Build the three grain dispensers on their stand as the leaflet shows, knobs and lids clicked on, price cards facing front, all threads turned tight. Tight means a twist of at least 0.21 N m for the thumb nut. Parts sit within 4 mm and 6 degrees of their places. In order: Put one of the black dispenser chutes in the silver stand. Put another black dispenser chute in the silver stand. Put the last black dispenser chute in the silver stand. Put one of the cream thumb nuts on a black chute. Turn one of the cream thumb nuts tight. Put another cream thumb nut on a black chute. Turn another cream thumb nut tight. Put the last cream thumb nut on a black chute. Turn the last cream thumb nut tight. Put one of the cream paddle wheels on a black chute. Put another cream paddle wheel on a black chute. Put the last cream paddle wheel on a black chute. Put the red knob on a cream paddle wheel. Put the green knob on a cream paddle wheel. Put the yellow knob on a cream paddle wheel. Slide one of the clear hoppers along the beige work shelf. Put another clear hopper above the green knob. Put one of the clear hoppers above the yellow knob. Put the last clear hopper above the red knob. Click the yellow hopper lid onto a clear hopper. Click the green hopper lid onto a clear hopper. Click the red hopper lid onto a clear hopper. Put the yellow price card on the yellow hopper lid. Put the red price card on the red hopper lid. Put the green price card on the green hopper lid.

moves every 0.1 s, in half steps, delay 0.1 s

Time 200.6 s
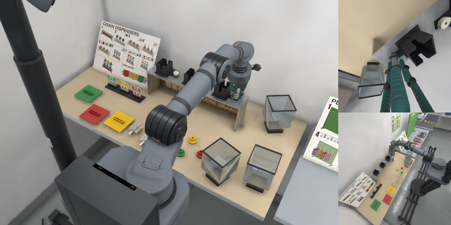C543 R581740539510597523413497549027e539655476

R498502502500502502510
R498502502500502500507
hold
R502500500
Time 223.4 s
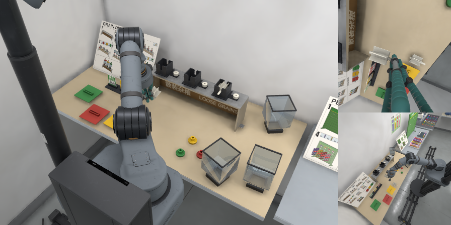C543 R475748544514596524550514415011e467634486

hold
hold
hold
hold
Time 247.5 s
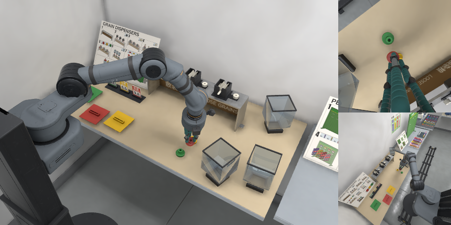C543 R520767495496594533408484536024e485652470

R421506539572500509500
R424508537572500509500
R430514534570502508500
R439522529563502509500e500632433
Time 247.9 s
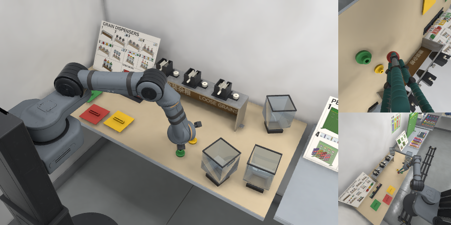C543 R505768503491571570410465524024e485663457

R457534520547502507500
R474540510532502503500
R487528504516502500500
hold
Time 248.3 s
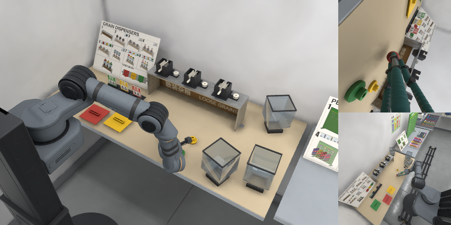C543 R495776507489538592412454509024e485692446

hold
hold
hold
hold
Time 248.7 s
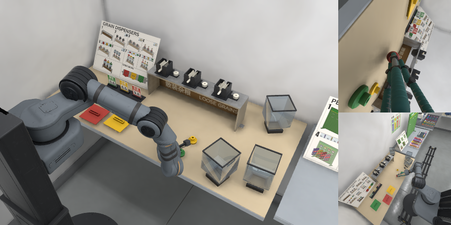C543 R494776507490538592412454510024e485692446

hold
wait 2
R500500498
hold
hold
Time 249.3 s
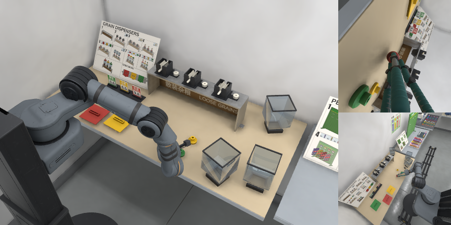C543 R495776507490538592412454510024e485692446

hold
R500506502500498502500
R500510502
R500508500
hold
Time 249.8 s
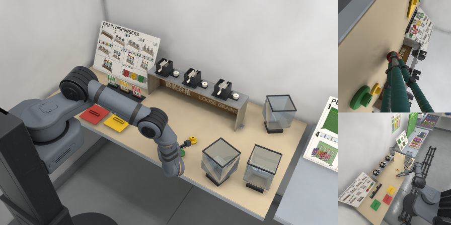C543 R494778507489538592412453509024e485693446

hold
R500502500
hold
hold
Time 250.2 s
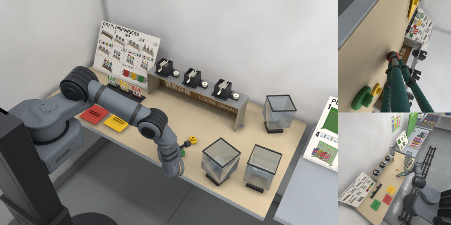C543 R494778507489539592412453509024e485694446

hold
hold
R500502500
R500504500
hold
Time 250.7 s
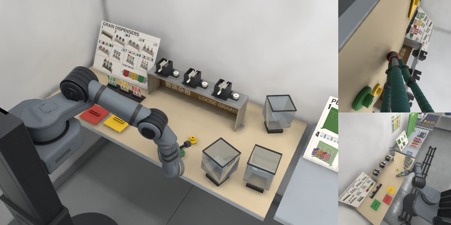C543 R495778507489538592412453509024e485694446

hold
hold
R500502500
R500504500
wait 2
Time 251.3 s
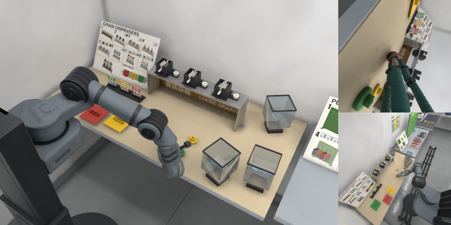C543 R495779507489538592412453509024e485695446

hold
R500504500498500500516
hold
hold
hold
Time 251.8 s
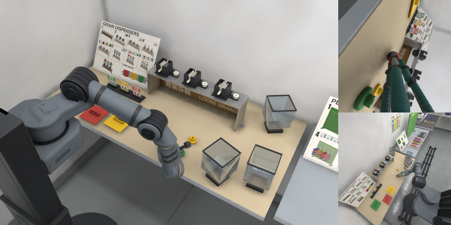C543 R495779507489538592412453509030e485695446

hold
hold
hold
hold
R501494496492500499500
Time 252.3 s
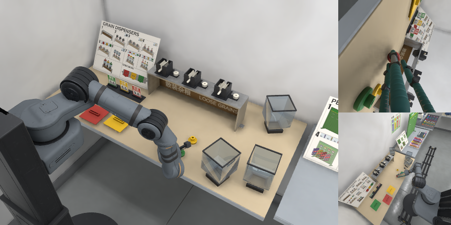C543 R495779507489539592412453509040e485695446

R499488490480498497500
R499486492464498495500
R499484496450498495500
R498482498440498493500
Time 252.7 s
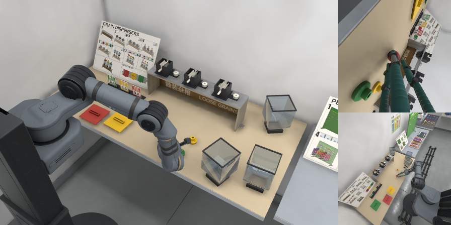C543 R495777505490552585411457515040e485683449

R498482500436498493500
R497486504436498495500
R497488508436498495500
R499492510444498494500
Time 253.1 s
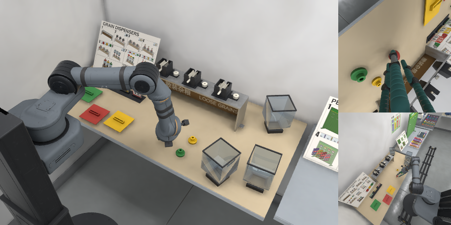C543 R494773505493584553409472532040e478656469

R498496512450498495500
R499498510454498495500
R501498508462498494500e509474578
R501500508470498496500e507488564
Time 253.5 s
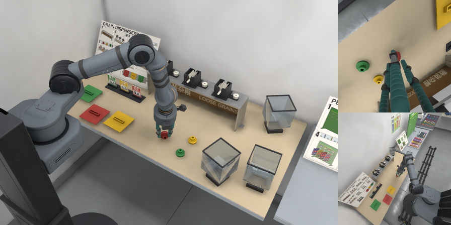C543 R494772507496598518408490538040e476644490

R499500508474500496500e502494555
R499500508476500496500e489500549
R499500506472500496500e470512552
R499500506466500495500
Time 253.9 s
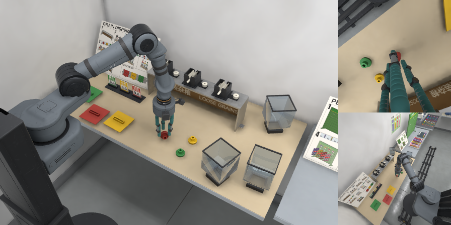C543 R494771510499600499408500539040e475642502

R501498506466500495500
R501500504481500495500
R502500500
R501500496498500500500
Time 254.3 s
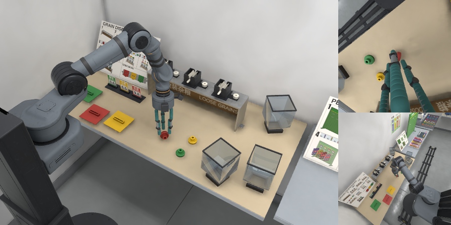C543 R494771511502598480408510537040e469646513

hold
hold
hold
hold
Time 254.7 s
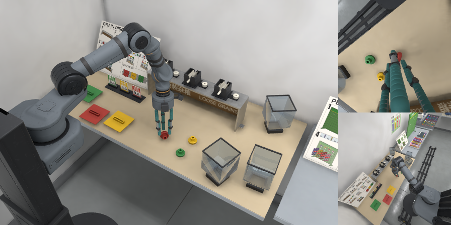C543 R494771511502598479408510537040e469647513

R501518504
R501536508500502500500
R501542506
R502538502
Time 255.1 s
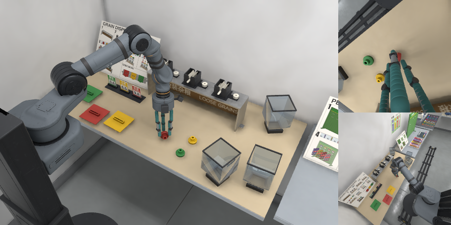C543 R494775512502598479408510538040e470650514

R500522498
hold
hold
R500500502500500498460
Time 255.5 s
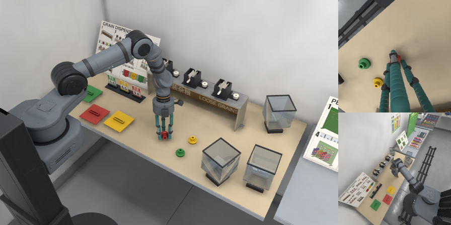C543 R494780512502598479408510538040e471655514

hold
hold
hold
hold
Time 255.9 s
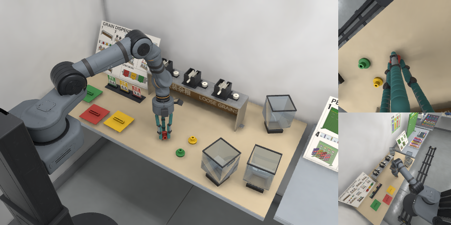C543 R494780512503598479408511538026e470655515

hold
hold
hold
hold
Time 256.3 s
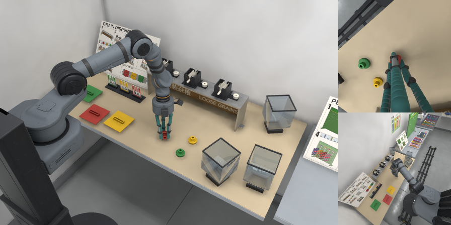C543 R494780512503598479408511538025e470655515

hold
R499476506500494500500
R498454514502488502500
R496454530502472502500
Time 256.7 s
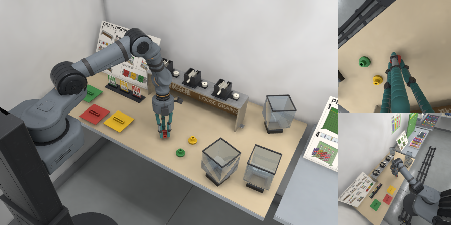C543 R494777513503598479407511535025e469653515

R494464544502454502500
R492468555502442500500
R491466561502436500500
R491464563502434502500
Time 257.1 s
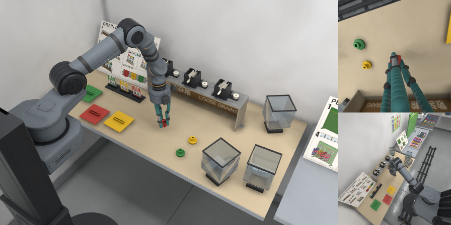C543 R493769523510598483400510500025e464645518

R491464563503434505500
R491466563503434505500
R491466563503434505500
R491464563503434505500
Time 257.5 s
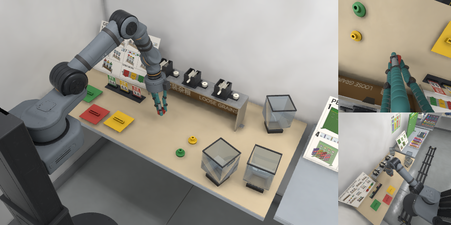C543 R491761537515598491413508451025e458638522

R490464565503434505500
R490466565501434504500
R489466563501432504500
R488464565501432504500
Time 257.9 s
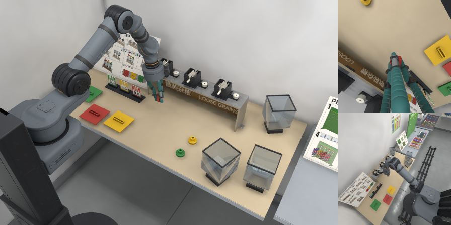C543 R488752553515599500454507412023e453633524

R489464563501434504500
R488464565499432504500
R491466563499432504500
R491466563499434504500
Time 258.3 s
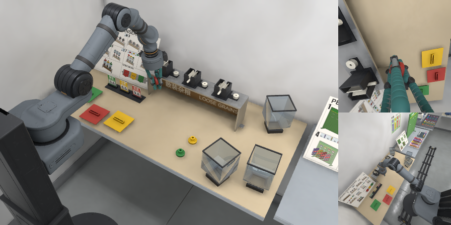C543 R486744566511599505496506400018e451632525

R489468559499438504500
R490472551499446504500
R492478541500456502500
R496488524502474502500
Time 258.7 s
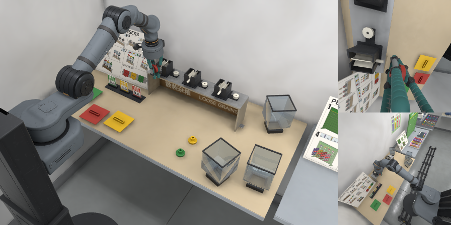C543 R484738578506600507539505408017e451636528

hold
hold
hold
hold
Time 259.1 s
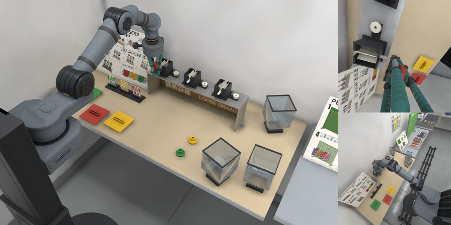C543 R483737580505600509546506411017e451638528

hold
hold
R493510479498496500500
R488524460498488500500
R499550455498470500500
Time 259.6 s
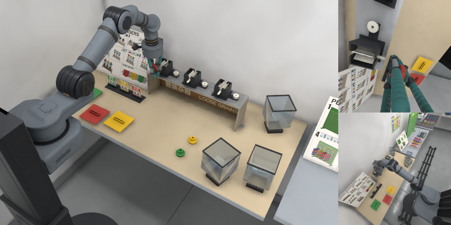C543 R482739577505600508548505412017e451637528

R514576458498454502500
R526598459495442503500
R531606456495436503500
R529606454496436501500
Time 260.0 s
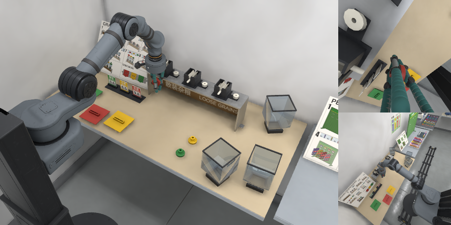C543 R486756567501600506576503435017e458642526

R527602457498440500500
R521588471498456498500
R513570484498476498500
R505540493500490498500
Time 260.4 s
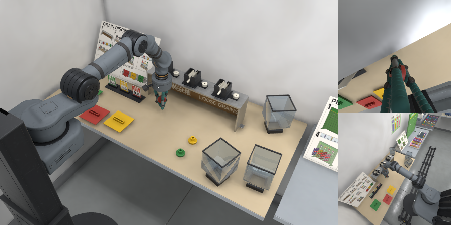C543 R491777559499600503595502469017e466660525

hold
R500500500
hold
hold
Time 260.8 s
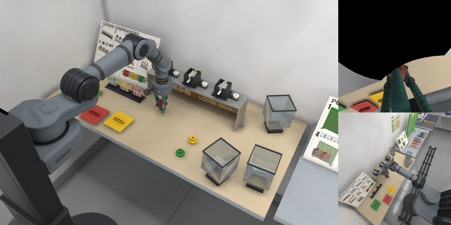C543 R491781559500600503596501471017e466664525

hold
R500506500
R500512500500498502511
R500510500
